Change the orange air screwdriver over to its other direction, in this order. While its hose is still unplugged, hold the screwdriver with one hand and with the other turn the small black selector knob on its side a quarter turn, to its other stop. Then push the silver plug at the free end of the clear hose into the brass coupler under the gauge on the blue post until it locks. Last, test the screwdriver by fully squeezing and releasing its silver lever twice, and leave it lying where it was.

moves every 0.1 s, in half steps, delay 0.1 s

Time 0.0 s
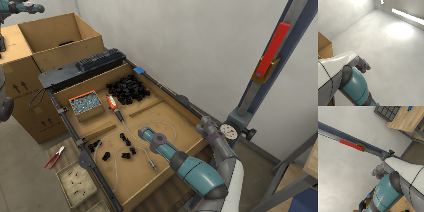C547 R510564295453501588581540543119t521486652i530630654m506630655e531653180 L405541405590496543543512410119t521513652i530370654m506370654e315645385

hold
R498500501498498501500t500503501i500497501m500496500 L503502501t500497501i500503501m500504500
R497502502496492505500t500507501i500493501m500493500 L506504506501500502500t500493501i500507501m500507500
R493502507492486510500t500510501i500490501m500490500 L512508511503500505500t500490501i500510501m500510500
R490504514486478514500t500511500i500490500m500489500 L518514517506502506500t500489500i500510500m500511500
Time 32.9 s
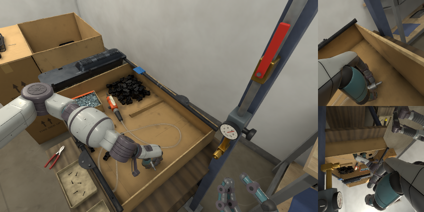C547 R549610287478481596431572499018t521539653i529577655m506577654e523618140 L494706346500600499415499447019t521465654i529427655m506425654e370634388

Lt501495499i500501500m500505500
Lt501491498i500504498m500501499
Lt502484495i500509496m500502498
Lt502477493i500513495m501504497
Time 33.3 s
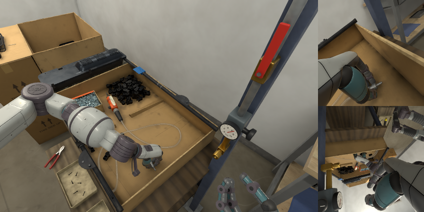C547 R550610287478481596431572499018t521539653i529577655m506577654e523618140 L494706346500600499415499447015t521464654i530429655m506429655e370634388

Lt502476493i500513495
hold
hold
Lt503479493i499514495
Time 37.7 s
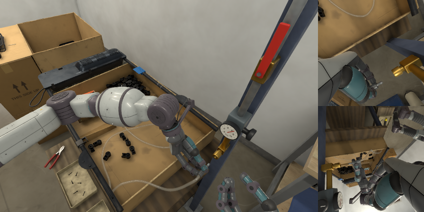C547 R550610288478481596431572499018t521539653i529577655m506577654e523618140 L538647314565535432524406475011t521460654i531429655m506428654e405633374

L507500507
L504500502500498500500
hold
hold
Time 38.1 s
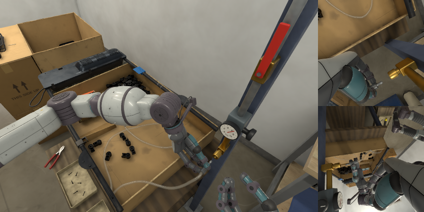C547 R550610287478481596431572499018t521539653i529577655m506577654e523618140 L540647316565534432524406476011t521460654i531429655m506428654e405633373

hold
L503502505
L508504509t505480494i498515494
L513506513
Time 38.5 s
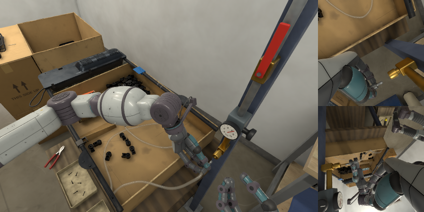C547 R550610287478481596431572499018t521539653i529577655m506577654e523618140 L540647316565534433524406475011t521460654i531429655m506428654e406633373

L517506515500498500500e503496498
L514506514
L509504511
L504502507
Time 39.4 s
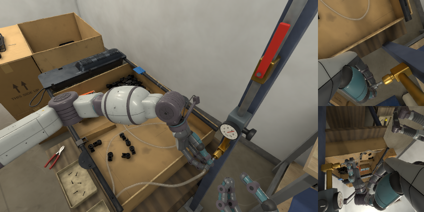C547 R550610287478481596431572499018t521539653i529577655m506577654e523618140 L544648319566534433524406475011t521460654i529429655m506429654e407632372

L507498507502502499500t507469488i499522490
L507500507
L508500509t506469488
L510500508i500523490
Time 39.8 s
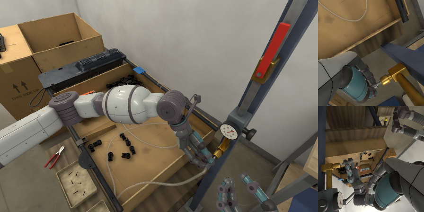C547 R550610287478481596431572499018t521539653i529577655m506577654e523618140 L546648321565534433523406474010t521459653i529429655m506429654e408632372

L511500509
L512500511
L514500514
L514498514m501509496
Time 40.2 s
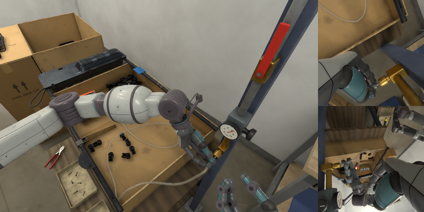C547 R549610287478481596431572499018t521539653i529577655m506577654e523618140 L547648322565535432523406474010t520459653i532430655m506428654e409632371

L513498513
L512498514t505469488i497520492
hold
hold
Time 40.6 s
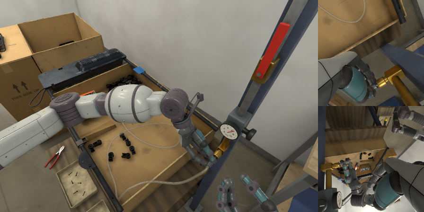C547 R549609287478480596431572499018t521539653i529577655m506577654e523618140 L548648323565535432523406474010t519459653i532429655m506428654e410632370

hold
hold
L505500504t506477492i497516494m500507497
L501500502t502492498i499505498m500503499
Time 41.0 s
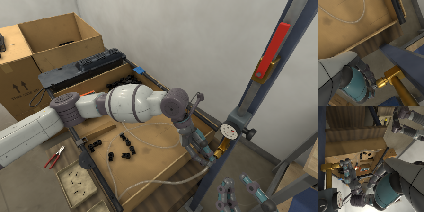C547 R549610287478481596431572499018t521539653i529577655m506577654e523618140 L548648323565535432523406474010t517458653i532429655m506427654e410632370

L499500503t499500500i501500500m500499500
L500500500t500501500i501500500
L497500495497498502500i501499500m500499500
L492500488493496504500t501500500m500499500
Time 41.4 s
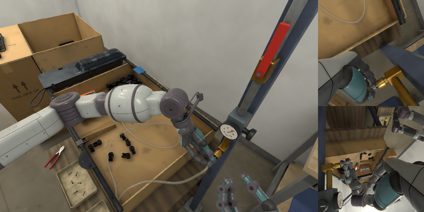C547 R550610287478481596431572499018t521539653i529577655m506577654e523618140 L548648323566535433523406474014t516461653i532428655m506426655e410632371

L488500482491494508500t500502500i500497500m500497500
L486500476489494512500t501506499i499492499m500493499
L484500472487494513500t503508499i498489498m500491499e502498499
L483500475486494514500t503504500i498493499m500494500e502498499
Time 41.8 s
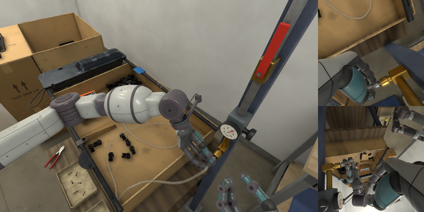C547 R550610288478481596431572499018t521539653i529577655m506577654e523618140 L546648320566534433529406481020t517463653i532424655m506422654e410633371

L486500483489496512500m500499500
L490500485491498508500t501499501m500501501
L494500487t501499500
L494500492498500501500i500501500m499498501
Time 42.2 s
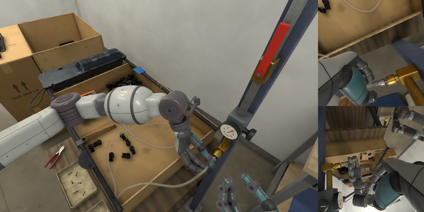C547 R550610288478481596431572499018t521539653i529577655m506577654e523618140 L543648316566534433537408490029t520467653i530417654m506419654e410633370

L497498495
hold
hold
Lm499498500
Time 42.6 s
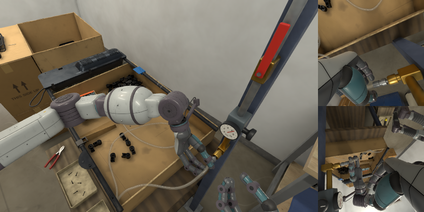C547 R550610288478481596431572499018t521539653i529577655m506577654e523618140 L543648316566534433538408491028t521466653i530418654m506418654e410633370

hold
Lm499498501
Lm500499501
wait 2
Li500499500m500501500
Lt501497501i500502501m500504500
Lt501496501i500503501m500506500
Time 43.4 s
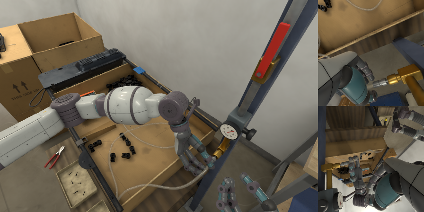C547 R550610288478481596431572499018t521539653i529577655m506577654e523618140 L543648315566534433538408491029t521466653i530418654m506417655e410633370

Lt500496500i500504500m500506500
Lt500494500i500507500m500506500
Lt500494500i500506500m500506500
Lt500495500i500506500m500507499
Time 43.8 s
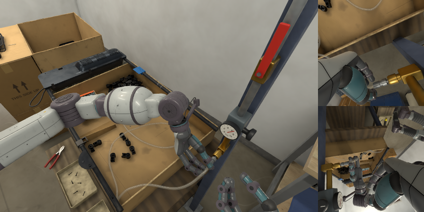C547 R550610287478481596431572499018t521539653i529577655m506577654e523618140 L542648315566534433538408490019t521462653i530422655m506423655e410633370

Lt500499499i500507499m500503498
Li500506499
Li500506500m500502499
Lt500497499i499500500m500502499
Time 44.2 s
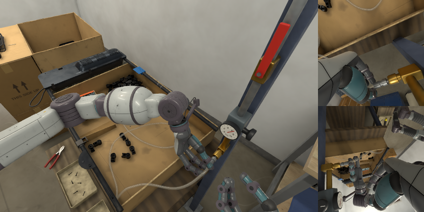C547 R550610287478481596431572499018t521539653i529577655m506577654e523618140 L542648315566534433538408490014t522461654i530430654m506424655e410633371

Lt501482495i499508496m500507497
Lt503468489i499517492m501512495
Lt504461484i499523489m501515494
hold
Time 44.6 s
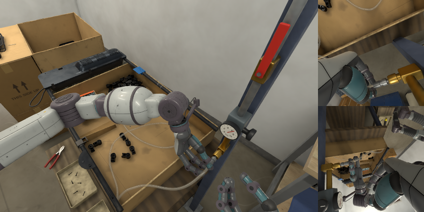C547 R550610287478481596431572499018t521539653i529577655m506577654e523618140 L542648315566534433538408490009t522458653i529432654m506426654e410633370

hold
Lt503464484i492521490
L503500505m500511495
L504500507
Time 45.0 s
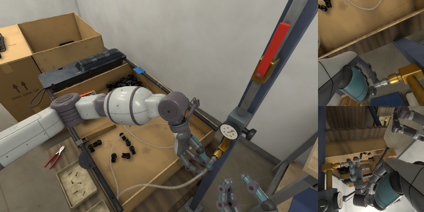C547 R550610287478481596431572499018t521539653i529577655m506577654e523618140 L542648315566534433538408491004t523456652i540433654m506429653e410633370

L507500510t504464484i488520491
L510500515
L513502520i490522490m502512495
L514502522t507464484i493525489
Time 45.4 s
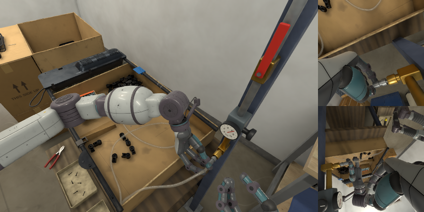C547 R549610287478481596431572499018t521539653i529577655m506577654e523618140 L543648316566534433538408490004t519454652i535432655m505429653e410633370

L514504524t508464484i496526488
L513504523i499527488
L515504523
L515504523m500513495
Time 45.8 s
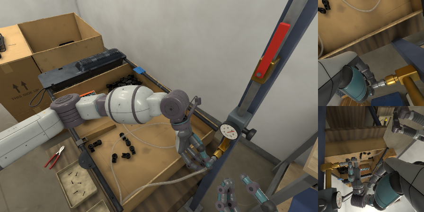C547 R549609287478480596431572499018t521539653i529577655m506577654e523618140 L543648317565534432537408490004t516454652i532431655m506429654e411633370

hold
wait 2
L515504526
L515504531
L517506532
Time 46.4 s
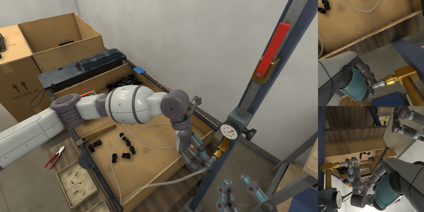C547 R549609287478480596431572499018t521539653i529577655m506577654e523618140 L544648317565534432537408490004t515454652i532432655m505429654e411633370

L518506534
hold
hold
hold
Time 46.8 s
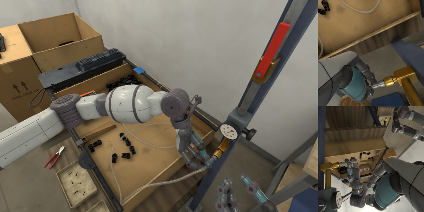C547 R549609287478480596431572499018t521539653i529577655m506577654e523618140 L544648318565534432537408490004t514454652i532432655m505429654e411633369

L514504524
L512504521
L509502518
L505502511
L501500504
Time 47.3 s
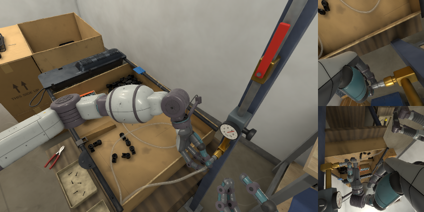C547 R549609287478480596431572499018t521539653i529577655m506577654e523618140 L544648318565534432537408490004t515454652i532432655m505429654e411633370

L498498497
L493496490
L491496487
L490494485
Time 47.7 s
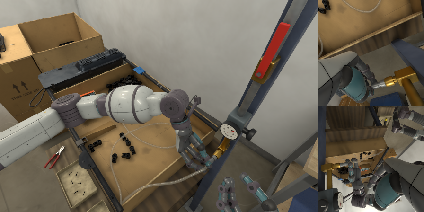C547 R550610288478481596431572499018t521539653i529577655m506577654e523618140 L544648318566534433538408490004t515454652i533432655m505429654e410633370

L490494485t510463484
hold
L490496485
Lm501514494
Lt510464485m501513494
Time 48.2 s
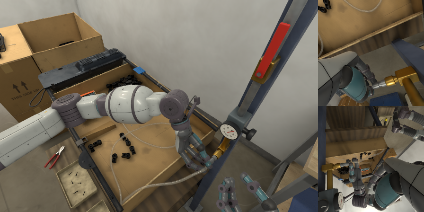C547 R550610288478481596431572499018t521539653i529577655m506577654e523618140 L544648317567534434538408491004t516454652i533432655m505429654e410633370

Lt508475490i496518491m501508496
Lt506495498i498501498m500498499
Lt506509501i498486500m500491500
Lt506510501i499486500m500490500
Lt503510501i498488500m500492501
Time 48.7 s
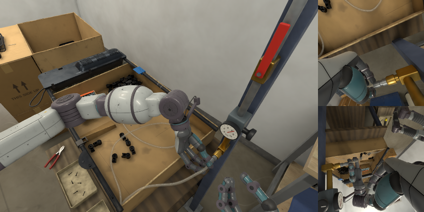C547 R550610288478481596431572499018t521539653i529577655m506577654e523618140 L543648316566534433538408490015t521459653i531425655m506423654e410633370

Lt501505500i499496500m500495500
Lt499501500i499500500
Lt499499500i500501500
Li500501500
L497498499m499501500
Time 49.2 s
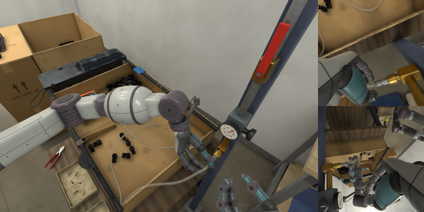C547 R550610287478481596431572499018t521539653i529577655m506577654e523618140 L542648316566534433538408490028t521466653i529418655m506416654e410633370

L492496503e494490506
L482490509501500502500
L461482524506504501500m500501500
L437476539512508499500
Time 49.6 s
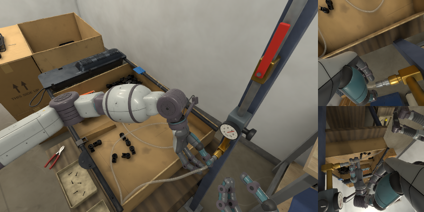C547 R550610288478481596431572499018t521539653i529577655m506577654e523618140 L540646317566535433538408490028t521465653i530418655m505417655e408632372

L422474559521514498500m500502500
L418478571528520498500m500503500
L423488575532522498500m500502500e438464534
L431496574532524498500e441464530
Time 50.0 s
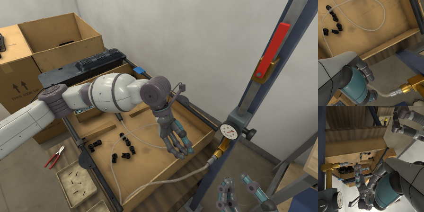C547 R549610287478481596431572499018t521539653i529577655m506577654e523618140 L524642330559544433534411471027t521465653i530419655m505419655e397628379

L436498573533524500500
L438500572533524500500
L439500571534524497500
L442504572534524497500
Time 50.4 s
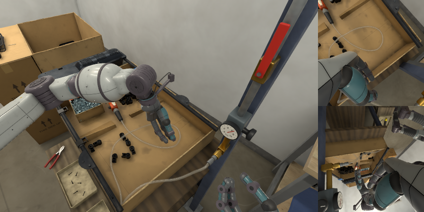C547 R550610287478480596431572499018t521539653i529577655m506577654e523618140 L510643345549559436525420446026t521465653i530419655m505419655e384622384

L444504571532524498500e440476518
L444506568533524500500
L444506568533524500500
L444508568532526498500
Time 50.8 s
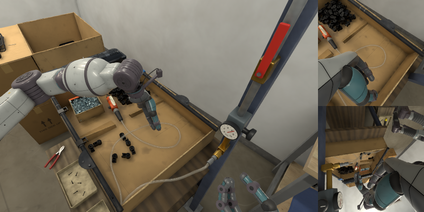C547 R550610287478481596431572499018t521539653i529577655m506577654e523618140 L498644360540573444512435425026t521465653i530419655m505419655e372618388

L445506572532526498500
L442510572532524498500e432492509
L442510572531524499500e426492508
L442510572531526499500e430496506
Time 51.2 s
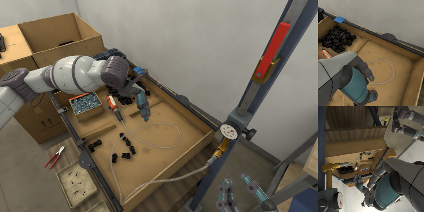C547 R550610287478481596431572499018t521539653i529577655m506577654e523618140 L486647376531584456496454411026t521465653i530419655m505419655e358617391

L442514572532526501500e426500504
L442514572532526501500
L439514571532526501500
L438518572530526502500
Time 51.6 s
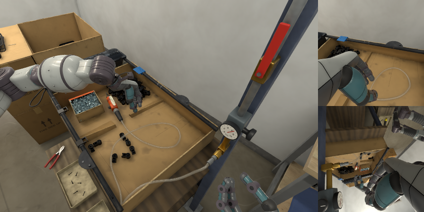C547 R550610287478481596431572499018t521539653i529577655m506577654e523618140 L473650392524592470478475406026t521465653i530419655m505419655e343616392

L439518574530526502500e419506494
L439520574530526502500e420504491
L438520572529526505500e423506489
L438522572529526505500e424508486
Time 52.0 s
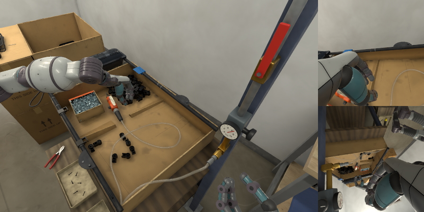C547 R550610287478481596431572499018t521539653i529577655m506577654e523618140 L460654408518598487459495409026t521465653i530419655m505419655e326618391

L437526575529526505500e427508484
L436530573528526506500
L436530573529526507500
L436532573530526509500
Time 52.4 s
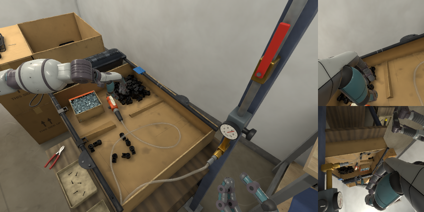C547 R550610287478481596431572499018t521539653i529577655m506577654e523618140 L447659425513599505442511419026t521465653i530419655m505419655e311620387

L438536572528526510500
L438540570528526510500e442504478
L440542569529526512500e451502480
L440542569528526513500e456504481
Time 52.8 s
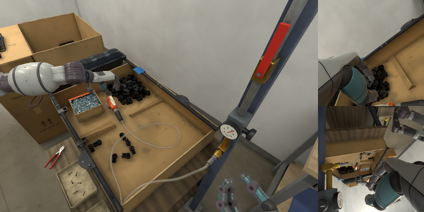C547 R550610287478481596431572499018t521539653i529577655m506577654e523618140 L434667441508597524427522436026t521465653i530419655m505419655e299622383

L442548565526524514500e459506482
L447548561525522512500m500499500
L459538546521518510500
L473526532514512507500
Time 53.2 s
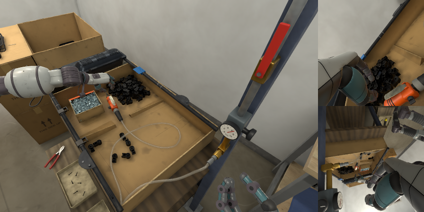C547 R550610287478481596431572499018t521539653i529577655m506577654e523618140 L422676455505591541415525454027t521465653i530419655m505419655e291623380

L486512514507506503500
L496502505503502501500
hold
L500500500
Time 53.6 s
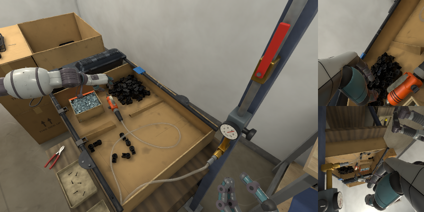C547 R550610287478481596431572499018t521539653i529577655m506577654e523618140 L420678458505589545412525459027t521465653i530419655m505418655e289624379

L500502500t500498500i500502500m500502500
L501508497t500495500i500505500m500506500
L504514495500502500500t500495500i500505500
L506522491t500495500i500505500m500506500
L508528487500502500500t500496500i500505500m500506500
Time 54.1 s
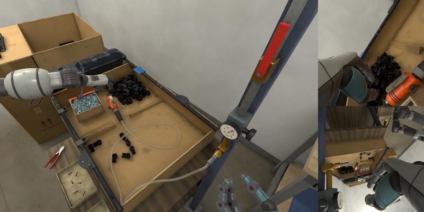C547 R550610287478481596431572499018t521539653i529577655m506577654e523618140 L420680457505589545412525459019t522462653i530423655m505423655e289624379

L508532487500502500500t500496500i500505500m500506500
L505530489500502500500t500496500i500506500m500506500
L504530492500502500500t500495500i500506500m500506500
L504530495t500495500i500506500m500506500
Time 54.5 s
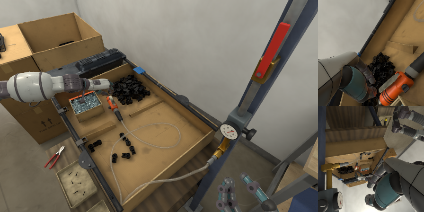C547 R550610287478481596431572499018t521539653i529577655m506577654e523618140 L421686455505589545412525460007t522457653i529429655m505430655e290626379

L502528496t500495500i500505500
L499528498t500495500
L500526500t500496499i500504499m500502499
L500526500t501486495i500511496m501504497
